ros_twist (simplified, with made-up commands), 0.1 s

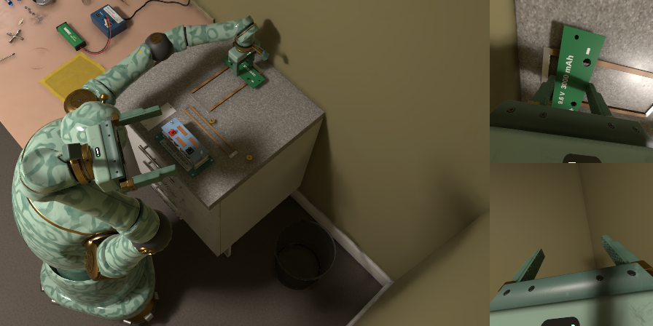R 351 -234 745, 99 3 10, 3 -100 -2, 110. L 698 407 29, 1 1 -100, -89 -45 -1, 59. Base. Camera 349 -674 1508, 15 42 -89, 96 -26 4

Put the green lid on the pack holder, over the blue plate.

right_twist: {linear: {x: 0.000, y: 0.000, z: 0.000}, angular: {x: 0.00, y: 0.00, z: 0.00}}
right_gripper: {position: 0.110}
left_twist: {linear: {x: -0.146, y: -0.160, z: 0.062}, angular: {x: 0.00, y: 0.00, z: 0.00}}
left_gripper: {position: 0.050}
cmd_vel: {linear: {x: 0.000, y: 0.000}, angular: {z: 0.00}}
